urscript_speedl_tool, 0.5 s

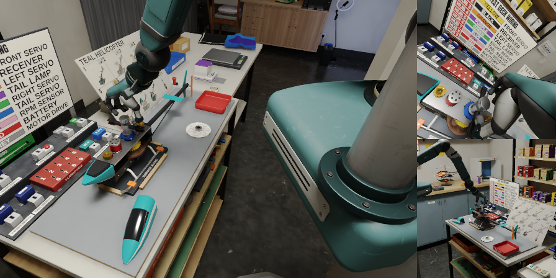R -217 410 583, 1 100 0, -87 1 49, 34, tips 16 12 112, 16 79 109, 6 44 74. Base. Camera 604, 3 63 78, 100 -5 0

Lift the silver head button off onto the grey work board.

speedl(in_tool([0.001, 0.000, 0.010, 0.00, 0.00, 0.00]), a=5)
rq_move(200)
set_thumb([0.002, 0.016, -0.005])
set_index([0.002, -0.016, 0.000])
set_middle([0.000, 0.000, 0.000])
set_base([0.000, 0.000, 0.000])
